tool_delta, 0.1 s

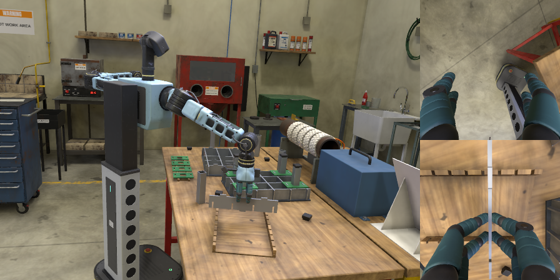R 154 520 1141, 0 100 0, 6 0 100, 0, tips 19 -7 130, 19 7 130, -19 7 130, -19 -7 130. L -489 385 2215, 0 100 0, 92 0 -40, 112, tips 19 66 131, 19 -66 131, -19 -66 131, -19 66 131. Base. Camera 619, 1 25 97, 100 -6 0

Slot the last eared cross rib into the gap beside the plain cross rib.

R507550445500500499501t500524484i500463471m500463471r500536472 L501499501500500500500 B500500500
